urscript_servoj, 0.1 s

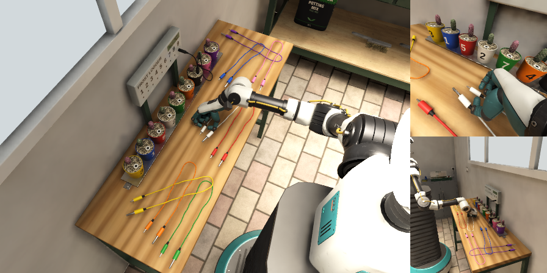R joints 2 41 87 68 -54 -3, 455 -386 0, 0 44 -90, 100 0 0, 11, tips 18 29 107, 17 65 108, 6 44 74, -10 40 66, -22 39 60. Torso joints 429. Base. Camera 249 241 1064, 16 -48 -86, -95 -30 -1
servoj([0.0436, 0.7104, 1.5163, 1.1897, -0.9416, -0.0440])
rq_move(227)
set_thumb([0.018, 0.029, 0.107])
set_index([0.017, 0.065, 0.108])
set_middle([0.006, 0.044, 0.074])
set_ring([-0.010, 0.040, 0.066])
set_little([-0.022, 0.039, 0.060])
set_torso([0.429])
set_base([0.000, 0.000, 0.0000])

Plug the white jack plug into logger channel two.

servoj([0.0491, 0.6993, 1.4976, 1.1882, -0.9384, -0.0613])
set_thumb([0.018, 0.028, 0.106])
set_index([0.017, 0.066, 0.107])
set_middle([0.006, 0.043, 0.074])
set_little([-0.021, 0.039, 0.060])
set_base([0.000, 0.000, 0.0001])
